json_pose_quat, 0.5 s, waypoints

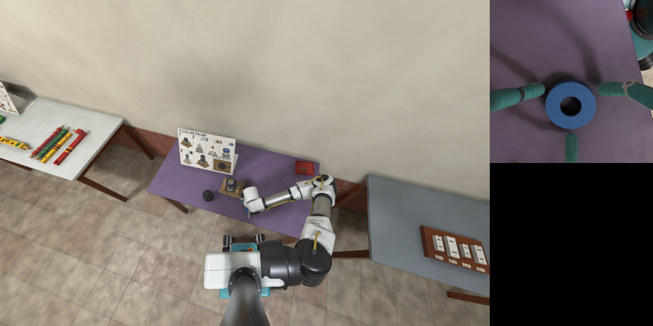R 339 -48 18, 0 0 -100, -36 93 0, 70, tips 0 -42 200, 36 20 200, -36 21 200. Base. Camera 42 -9 1216, 48 -1 -88, -3 -100 0
{"arm": {"position": [0.339, -0.048, 0.018], "rotation": [0.000, -0.185, 0.983, 0.002], "gripper": 0.070, "thumb": [0.000, -0.042, 0.200], "index": [0.036, 0.020, 0.200], "middle": [-0.036, 0.021, 0.200]}, "base": [0.000, 0.000, 0.000]}

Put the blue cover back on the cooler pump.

{"arm": {"position": [0.339, -0.048, 0.014], "rotation": [0.000, -0.180, 0.984, 0.003], "gripper": 0.040, "thumb": [0.000, -0.029, 0.199], "index": [0.025, 0.014, 0.199], "middle": [-0.025, 0.015, 0.199]}}
